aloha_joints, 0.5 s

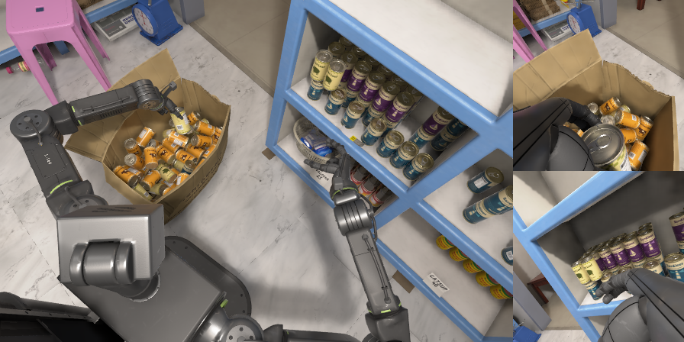R joints 81 65 -66 120 68 -34 103, 541 -120 680, 19 92 -35, 98 -20 2, 72, tips 13 -3 105, 20 82 105, 5 81 105, -8 34 55, -18 33 50. L joints 75 79 -80 106 67 -67 110, 522 394 444, 25 -49 -83, -38 -84 38, 47, tips 13 -10 105, 20 -70 105, 5 -70 105, -9 -36 47, -18 -35 42. Torso joints 204. Base. Camera 87 -184 1364, 40 21 -89, 58 -81 7
[1.303, 1.377, -1.389, 1.844, 1.173, -1.167, 1.916, 0.58, 0.013, -0.010, 0.105, 0.020, -0.070, 0.105, 0.005, -0.070, 0.105, -0.009, -0.036, 0.047, -0.018, -0.035, 0.042, 1.406, 1.138, -1.154, 2.091, 1.184, -0.588, 1.793, 0.89, 0.013, -0.003, 0.105, 0.020, 0.082, 0.105, 0.005, 0.081, 0.105, -0.008, 0.034, 0.055, -0.018, 0.033, 0.050, 0.204, 0.000, 0.000, 0.000]

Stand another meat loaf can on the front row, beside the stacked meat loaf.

[1.319, 1.368, -1.364, 1.950, 1.021, -1.040, 1.623, 0.40, 0.017, -0.045, 0.095, 0.019, -0.052, 0.102, 0.005, -0.052, 0.100, -0.009, -0.036, 0.047, -0.018, -0.035, 0.043, 1.398, 1.112, -1.163, 2.107, 1.112, -0.541, 1.696, 0.89, 0.013, -0.003, 0.105, 0.020, 0.081, 0.105, 0.005, 0.081, 0.105, -0.008, 0.034, 0.054, -0.018, 0.033, 0.050, 0.204, 0.000, 0.000, 0.000]
